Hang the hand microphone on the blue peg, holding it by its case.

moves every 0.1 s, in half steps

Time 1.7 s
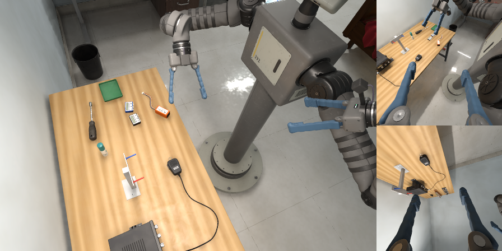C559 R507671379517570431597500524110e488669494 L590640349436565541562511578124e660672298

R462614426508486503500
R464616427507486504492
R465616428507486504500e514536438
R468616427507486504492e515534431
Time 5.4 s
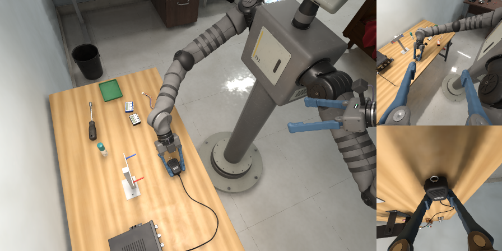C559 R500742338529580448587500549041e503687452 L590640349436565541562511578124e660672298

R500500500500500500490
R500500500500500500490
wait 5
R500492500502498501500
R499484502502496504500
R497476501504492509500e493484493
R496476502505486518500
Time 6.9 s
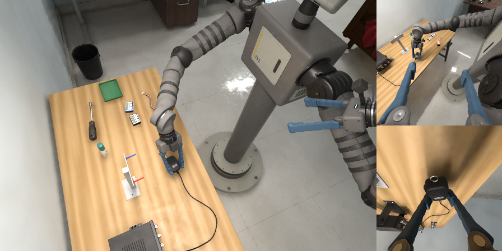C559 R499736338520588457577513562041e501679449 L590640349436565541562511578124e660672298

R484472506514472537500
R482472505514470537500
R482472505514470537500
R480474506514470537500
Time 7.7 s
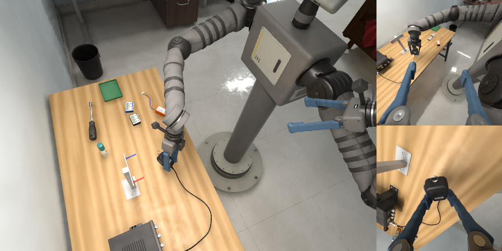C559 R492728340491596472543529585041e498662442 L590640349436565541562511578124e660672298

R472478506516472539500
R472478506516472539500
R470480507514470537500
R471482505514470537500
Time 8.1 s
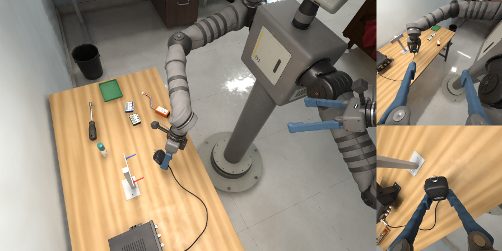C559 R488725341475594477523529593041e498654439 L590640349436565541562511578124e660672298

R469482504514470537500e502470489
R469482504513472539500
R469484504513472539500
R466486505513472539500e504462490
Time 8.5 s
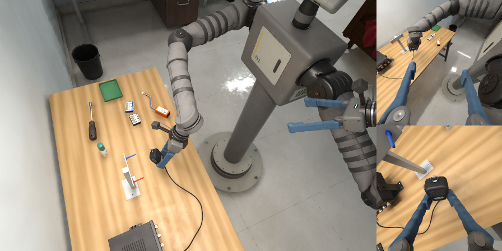C559 R483722342459588478501525597041e499650438 L590640349436565541562511578124e660672298

R467486503513472539500e506454487
R467486503514472537500e506452487
R468488501514472537500e509452487
R468490501514472537500e512454484
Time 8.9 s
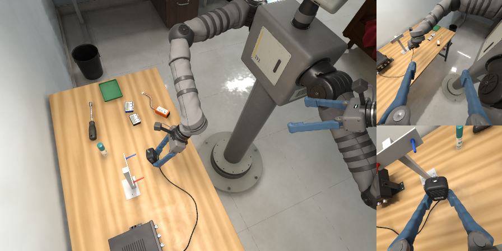C559 R477720342444580476481516597041e500643436 L590640349436565541562511578124e660672298

R467492500514472537500e511462486
R468492498512472536500e510472488
R472494496513476532500
R474496496511480528500
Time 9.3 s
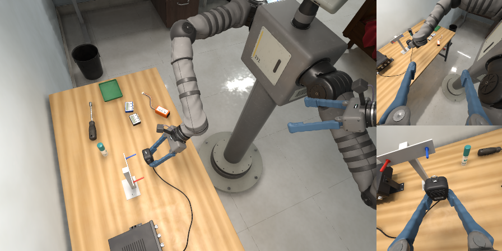C559 R472719342433569472465504594041e501637434 L590640349436565541562511578124e660672298

R482498495508484521500
R486500496
R490500496502494508500
hold
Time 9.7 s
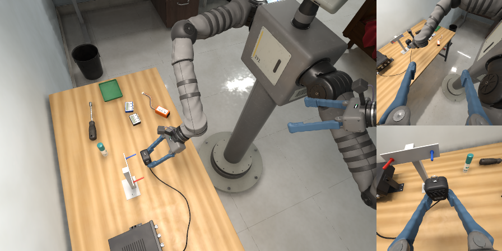C559 R470719341430565470459499591041e502637433 L590640349436565541562511578124e660672298

hold
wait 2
R498496499
R494490498
R486482496
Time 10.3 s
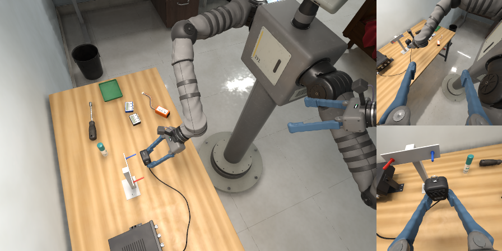C559 R470719341430564469459499591041e502637433 L590640349436565541562511578124e660672298

R478478493
R471478489498500499500
R467482488
R469490490
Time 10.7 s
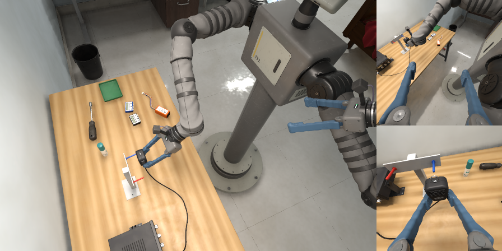C559 R466715339430564469459499591041e502636433 L590640349436565541562511578124e660672298

R471496489
R476500489
R478502490
R480506490
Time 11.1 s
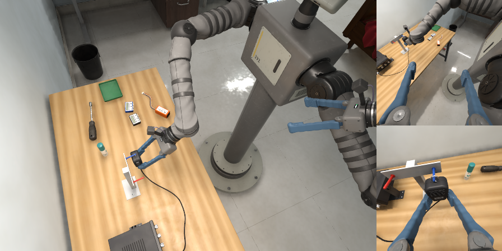C559 R461715337430564469459499591041e502637433 L590640349436565541562511578124e660672298

R482508491
R487508494
R490506496
hold
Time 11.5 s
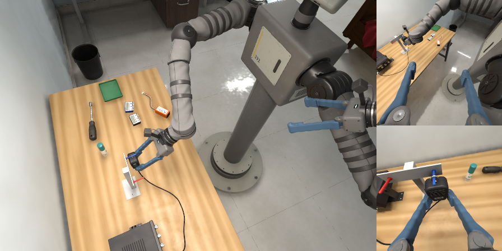C559 R459716336430564469459500591041e502639432 L590640349436565541562511578124e660672298

R498502499
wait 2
R500500500500500500540
R500500500500500500540
R500500500500500500540
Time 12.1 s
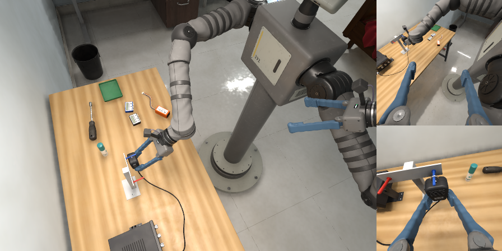C559 R459717336430564469459500591041e502640432 L590640349436565541562511578124e660672298

R500500500500500500540
R499500502500500500535
hold
hold
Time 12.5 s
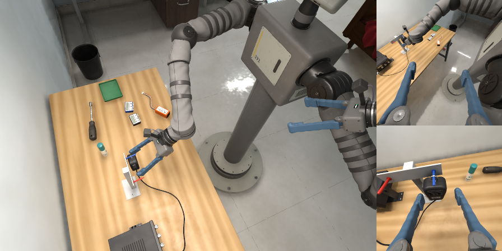C559 R459717336430564469459500591085e502640432 L590640349436565541562511578124e660672298

R500500500
R504498500
R513494506
R529484511
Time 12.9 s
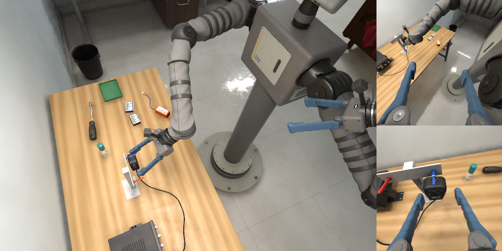C559 R459716336430564469459500591085e502639433 L590640349436565541562511578124e660672298

R546468520
R564452526
R573438530e496434517
R572432532
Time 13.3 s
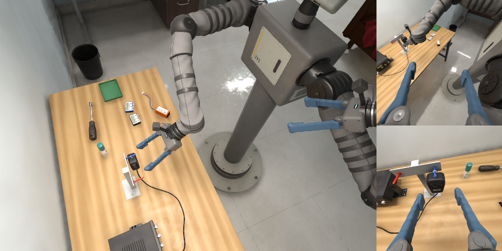C559 R468710340430564468459500591085e501631435 L590640349436565541562511578124e660672298

R567432529
R554440523
R540454516
R524472511
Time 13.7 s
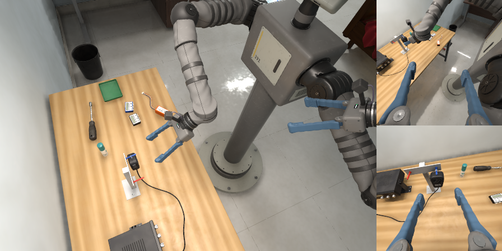C559 R477700344430564468459500591085e502621437 L590640349436565541562511578124e660672298

R510486506
hold
hold
hold
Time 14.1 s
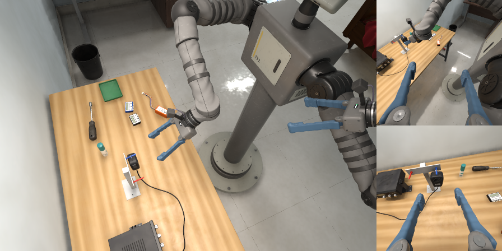C559 R479698345430564469459500591085e502620437 L590640349436565541562511578124e660672298

hold
hold
hold
hold
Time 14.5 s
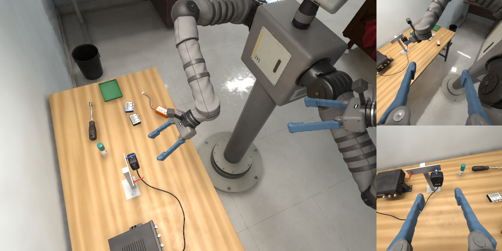C559 R479698345430564469459500591085e502620437 L590640349436565541562511578124e660672298

hold
hold
hold
hold
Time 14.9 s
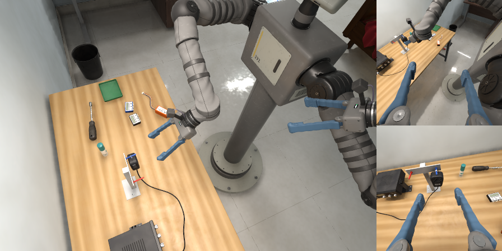C559 R479698345430564469459500591085e502620437 L590640349436565541562511578124e660672298

done
